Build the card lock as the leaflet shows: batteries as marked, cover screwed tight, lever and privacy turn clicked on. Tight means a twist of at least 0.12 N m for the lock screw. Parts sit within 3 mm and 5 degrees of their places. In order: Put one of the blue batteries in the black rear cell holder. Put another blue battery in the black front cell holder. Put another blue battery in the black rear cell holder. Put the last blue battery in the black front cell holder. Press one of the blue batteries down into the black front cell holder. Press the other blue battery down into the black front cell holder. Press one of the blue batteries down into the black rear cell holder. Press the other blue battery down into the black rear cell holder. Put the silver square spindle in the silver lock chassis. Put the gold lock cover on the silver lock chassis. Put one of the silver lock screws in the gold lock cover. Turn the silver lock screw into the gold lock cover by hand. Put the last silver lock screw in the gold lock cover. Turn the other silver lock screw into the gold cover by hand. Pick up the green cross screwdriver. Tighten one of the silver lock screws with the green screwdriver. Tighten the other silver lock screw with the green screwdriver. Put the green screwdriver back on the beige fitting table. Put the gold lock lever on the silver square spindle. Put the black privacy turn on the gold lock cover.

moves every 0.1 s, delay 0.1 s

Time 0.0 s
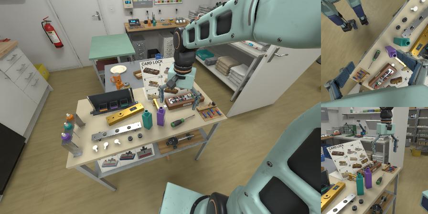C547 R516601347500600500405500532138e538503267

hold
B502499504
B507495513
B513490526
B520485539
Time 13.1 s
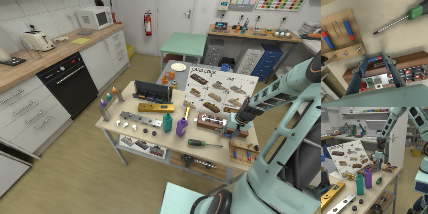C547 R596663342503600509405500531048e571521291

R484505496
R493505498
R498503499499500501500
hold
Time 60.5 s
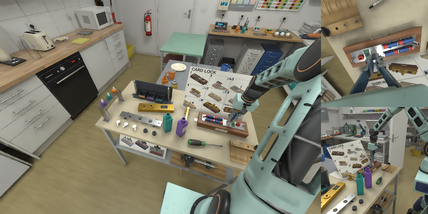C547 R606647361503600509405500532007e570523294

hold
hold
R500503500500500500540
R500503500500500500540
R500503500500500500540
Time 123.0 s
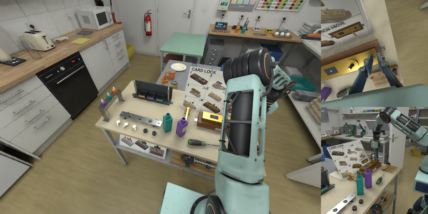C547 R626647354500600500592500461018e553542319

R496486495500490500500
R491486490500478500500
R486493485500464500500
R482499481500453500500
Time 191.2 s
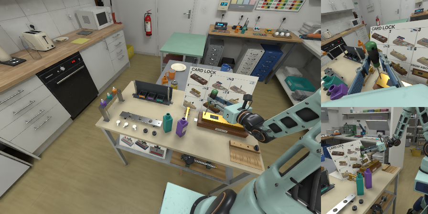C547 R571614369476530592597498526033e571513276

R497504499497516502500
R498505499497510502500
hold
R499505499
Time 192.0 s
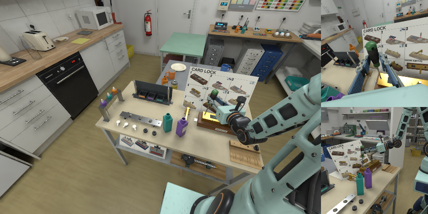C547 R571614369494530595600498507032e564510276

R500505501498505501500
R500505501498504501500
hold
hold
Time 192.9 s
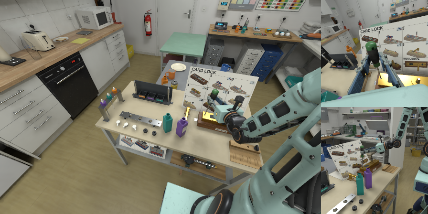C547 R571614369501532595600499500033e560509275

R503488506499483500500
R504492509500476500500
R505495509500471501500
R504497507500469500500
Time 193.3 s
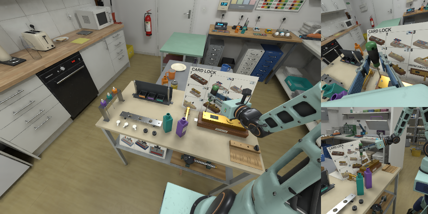C547 R571609372476533591597500525032e565509272

R502499504500468500500
R502501503500468500500
R502501503501468500500
R501501504501468500500
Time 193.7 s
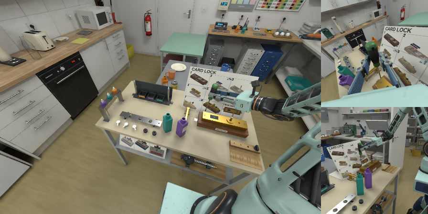C547 R573608374437534570574500567032e579520280

R501500504501469500500
R500500504501469501500
R500501504501470501500
R500501505501472500500
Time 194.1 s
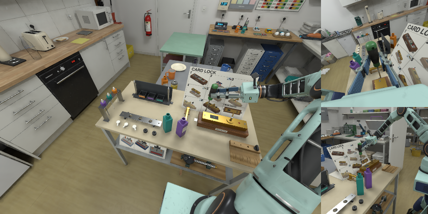C547 R573608376411534530532501595032e590539295

R499501504501476500500
R499501503501482501500
R499500502501489501500
hold
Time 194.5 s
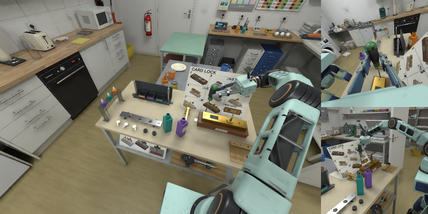C547 R573609377406534498498501600032e591562310

hold
hold
hold
hold
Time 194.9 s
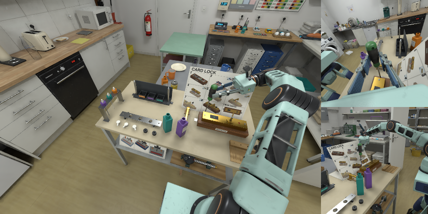C547 R572609377406534492492500600032e591565312

R500500500
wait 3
R502501495
R504502491
R502504493
R499505498
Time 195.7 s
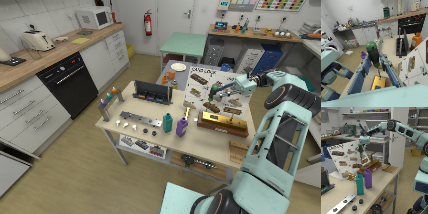C547 R573610376406534493492500600032e592563310

R497505500
R498505499
R498505499
R498504499
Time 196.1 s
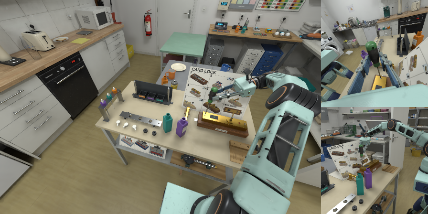C547 R573612375406534493492500600032e592563310

R498504499
R498503500
R499502500
hold
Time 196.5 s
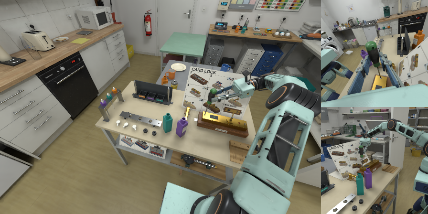C547 R572614374406534493492500600032e592562310

hold
hold
R499502500
R498504500
hold
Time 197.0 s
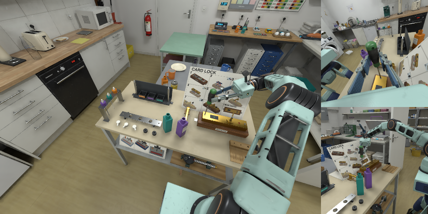C547 R572614374406534493492500600033e591562310

R499504500499500500500
hold
R500504500
hold
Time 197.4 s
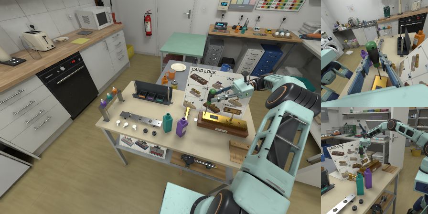C547 R571614374406533493492500600033e591562310

hold
R500505500500501500500
R500505499500508500500
R500505499499515499500
R501504498499518498500
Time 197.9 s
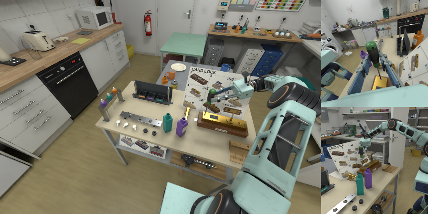C547 R571614374405532497497500600033e592560309

R502504497499518498500
R502504497498518499500
R502504497498518499500
R501504497498517499500
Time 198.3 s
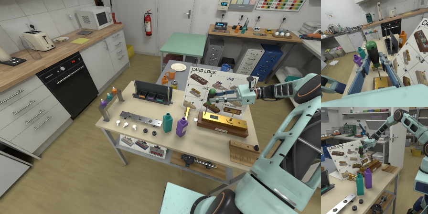C547 R571614373408532521521499598033e592544298

R500504497498517499500
R500504497497518499500
R500504497497518499500
R500504496497518500500
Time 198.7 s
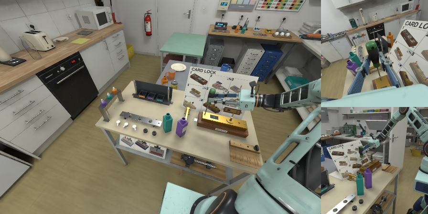C547 R571614373419532548551498586033e589532288

R500504496497516500500
R500505497496509500500
hold
R500505499497500501500
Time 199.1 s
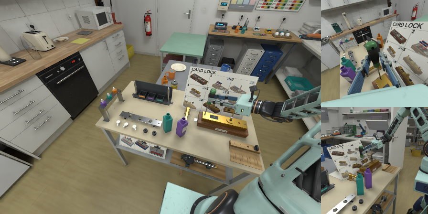C547 R572614372432533566569498573033e585524282

hold
hold
hold
R500505499497501500500
R500505499498506501500
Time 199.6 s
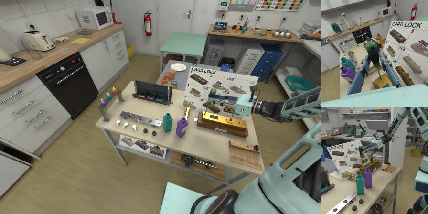C547 R572614372432533566569498572032e585524282

R499505498498512501500
R498504497498515500500
R498504497497516500500
R499504498497515501500
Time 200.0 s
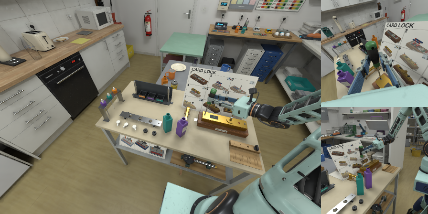C547 R571614371443532576580498560032e582520278

R499504498497514501500
R498504498497515501500
R498505498497515501500
R498505498497515501500
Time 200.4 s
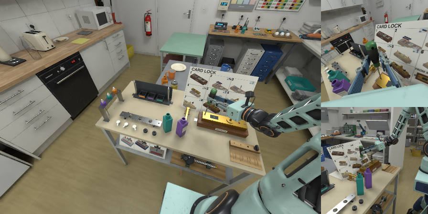C547 R571614371463532587592498540032e575515274

R498505498497515502500
R497505498498515502500
R497505497498514502500
R498505498497508502500
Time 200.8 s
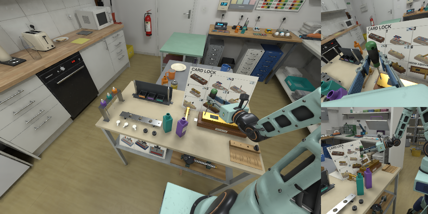C547 R571614370485532594599498517032e568511274

hold
hold
hold
R499506499498502501500
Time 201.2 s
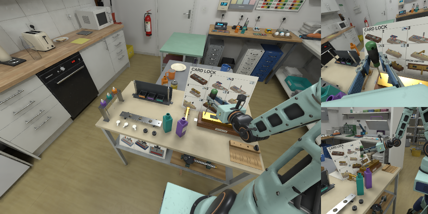C547 R570614370491532594599499510032e566510273

R499506499498504502500
R499506499498505502500
R499506499498504501500
hold
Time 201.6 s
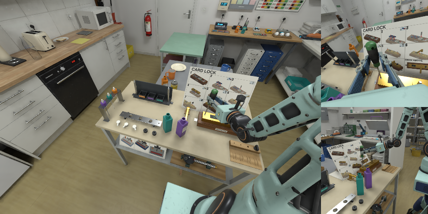C547 R571614370495532595600499506032e565510274

hold
R500502500
R500497500
R504487499498500501500
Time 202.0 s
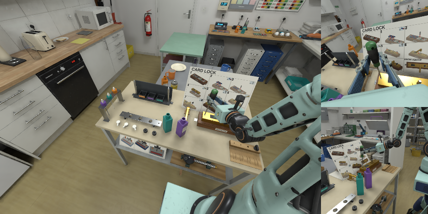C547 R570614370496532595600499505032e564509273

R511475498500497501500
R524470494501493500500
R537472492501489500500
R546482490500486500500
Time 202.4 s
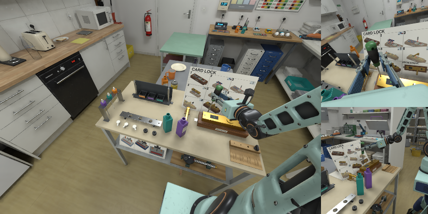C547 R576605368491534594600500510033e560506265

R551492488501485500500
R554498487501484501500
R555499486501483501500
R555500486500483500500
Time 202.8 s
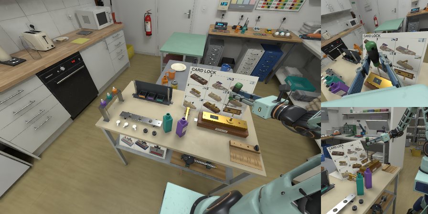C547 R594600364473534590596500529033e573510265

R553501486500484499500
R547504488501486500500
R540509490501488500500
R530515493501491500500
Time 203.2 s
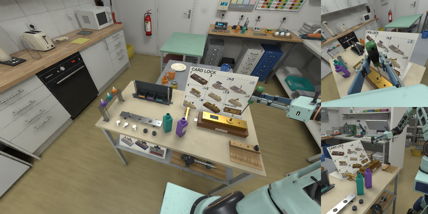C547 R617600357450534580585501553033e593525268

R521519496501494500500
R514517497501497500500
R509512498501498500500
hold
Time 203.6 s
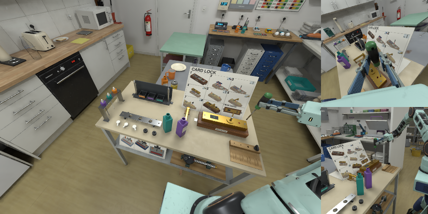C547 R630608353439533572577501564033e605539271

hold
hold
R500500500
hold
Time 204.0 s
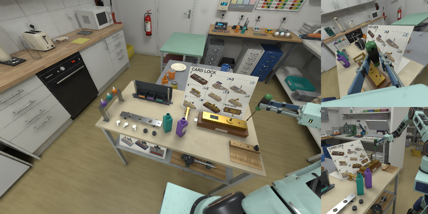C547 R631609353439533572576501565033e606540272

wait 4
R500503494
R499506489
R499506492
R498505498
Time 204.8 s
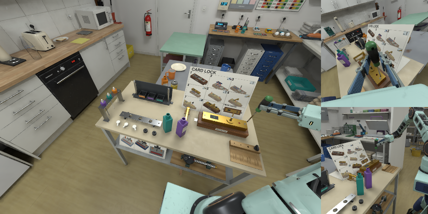C547 R631611351439533572576500564033e606540271

R497506502
R497506502
R498505501
R498504501
